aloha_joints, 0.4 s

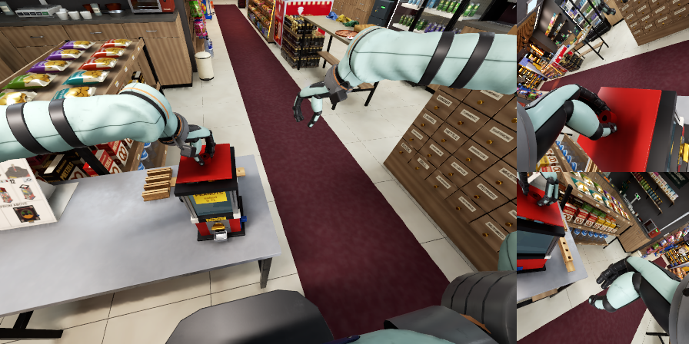R joints 102 82 -90 109 111 -57 36, 508 -233 383, 0 0 -100, 87 49 0, 22, tips 13 22 104, 18 57 105, 4 57 105. L joints 90 53 -75 112 89 -69 68, 478 39 326, -1 -1 -100, -80 60 0, 19, tips 13 -22 104, 18 -53 105, 3 -54 105. Torso joints 305. Base. Head -12 45. Camera 107 -18 672, 64 -15 -75, -21 -98 1
[1.579, 0.931, -1.312, 1.951, 1.553, -1.213, 1.186, 0.23, 0.013, -0.022, 0.104, 0.018, -0.053, 0.105, 0.003, -0.054, 0.105, 1.783, 1.440, -1.573, 1.902, 1.934, -0.993, 0.628, 0.28, 0.013, 0.022, 0.104, 0.018, 0.057, 0.105, 0.004, 0.057, 0.105, 0.305, 0.000, 0.000, 0.000, -0.208, 0.787]

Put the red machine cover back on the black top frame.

[1.566, 0.927, -1.316, 1.953, 1.532, -1.208, 1.192, 0.05, 0.015, -0.042, 0.097, 0.017, -0.040, 0.101, 0.004, -0.046, 0.102, 1.783, 1.440, -1.573, 1.903, 1.934, -0.993, 0.628, 0.28, 0.013, 0.022, 0.104, 0.018, 0.057, 0.105, 0.004, 0.057, 0.105, 0.305, 0.000, 0.000, 0.000, -0.206, 0.787]
